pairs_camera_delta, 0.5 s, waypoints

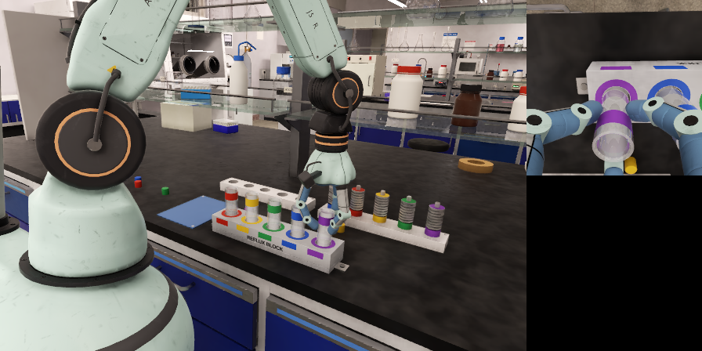R 122 93 692, 0 95 31, -42 -29 86, 23, tips 0 -20 145, 18 10 145, -16 9 145. Base. Camera 1205, 2 -95 -31

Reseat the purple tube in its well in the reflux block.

position x=+0 y=+7 z=+2 rotation rx=+0.1 ry=+0.1 rz=-0.1 grip=-15 thumb thumb_x=+0 thumb_y=+12 thumb_z=-5 index index_x=-14 index_y=-9 index_z=-8 middle middle_x=+13 middle_y=-7 middle_z=-7
